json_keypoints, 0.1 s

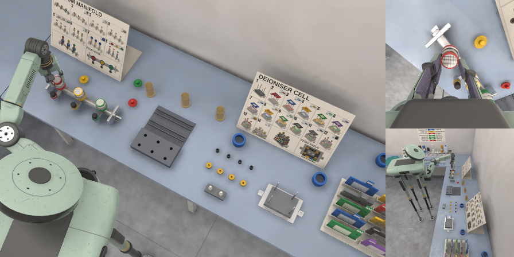R 701 344 125, 0 0 -100, 60 -80 0, 39. Base. Camera -63 -516 1771, 38 12 -92, 25 -97 -2
{"arm": {"points": [701.7, 344.5, 244.8, 683.6, 368.0, 124.8, 718.8, 320.6, 124.7]}, "base": [0.0, 0.0, 0.000]}

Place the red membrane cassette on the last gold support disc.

{"arm": {"points": [701.7, 344.5, 239.8, 685.0, 366.2, 119.8, 717.5, 322.4, 119.8]}, "base": [-0.1, -0.1, 0.000]}
